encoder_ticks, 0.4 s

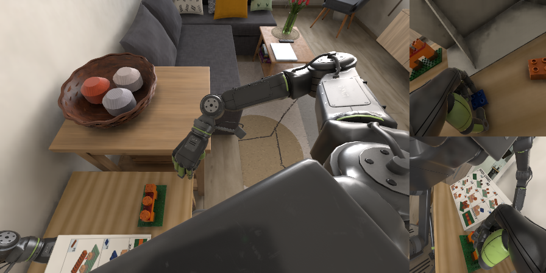R joints 75 50 -103 118 129 -49 -79, 255 -61 927, -21 26 -94, -48 82 33, 0, tips 21 44 80, 17 48 125, 6 43 74, -10 40 67, -22 39 60. L joints 44 67 -98 75 124 -60 -126, 230 408 696, -13 6 -99, 39 92 1, 19, tips 16 -22 106, 17 -69 108, 7 -43 74, -10 -40 66, -21 -39 59. Torso joints 469. Base. Head -26 58. Camera 84 -29 1423, 48 -23 -85, -44 -90 0
2904,2614,878,3385,3512,1491,1148,0,21,44,80,17,48,125,6,43,74,-10,40,67,-22,39,60,2552,2815,927,2906,3455,1370,618,19,16,-22,106,17,-69,108,7,-43,74,-10,-40,66,-21,-39,59,469,0,0,2048,1753,2706

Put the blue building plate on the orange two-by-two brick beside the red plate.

2904,2613,878,3386,3512,1491,1148,0,21,44,81,17,47,125,6,43,74,-10,40,66,-22,39,60,2551,2815,927,2906,3455,1371,617,15,17,-25,106,17,-65,107,7,-43,74,-10,-40,65,-21,-39,58,469,0,0,2048,1754,2706
